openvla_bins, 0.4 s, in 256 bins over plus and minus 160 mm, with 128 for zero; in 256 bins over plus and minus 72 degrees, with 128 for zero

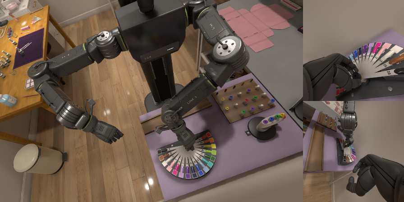R -148 142 654, 20 47 86, 90 25 -35, 6, tips 15 26 91, 15 53 92, 5 37 62, -8 34 56, -18 33 50. L 156 201 711, 21 47 86, -60 -63 49, 18, tips 13 -22 105, 20 -52 106, 6 -53 106, -8 -34 55, -18 -32 50. Base. Camera 809, -20 -47 -86

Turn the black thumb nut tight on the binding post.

128 128 128 128 128 128 18 128 128 128 128 128 128 128 128 128 128 128 128 128 128 128 127 128 129 140 152 173 0 130 120 125 127 133 126 127 133 126 128 128 125 129 128 126 128 128 128
